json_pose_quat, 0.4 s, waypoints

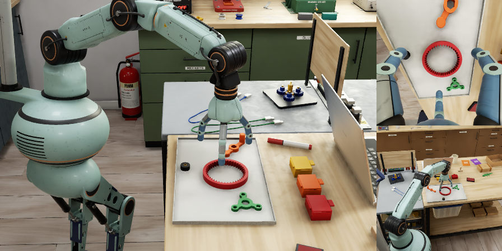R -208 -655 972, 0 0 -100, -23 -97 0, 137, tips 0 -77 147, 66 38 146, -66 38 146. Base. Camera -1219 -1009 1621, 80 36 -48, 41 -91 0
{"arm": {"position": [-0.208, -0.655, 0.972], "rotation": [0.001, 0.993, -0.118, -0.002], "gripper": 0.137, "thumb": [0.000, -0.077, 0.147], "index": [0.066, 0.038, 0.146], "middle": [-0.066, 0.038, 0.146]}, "base": [0.000, 0.000, 0.000]}

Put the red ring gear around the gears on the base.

{"arm": {"position": [-0.224, -0.667, 0.927], "gripper": 0.138, "index": [0.066, 0.039, 0.146]}}
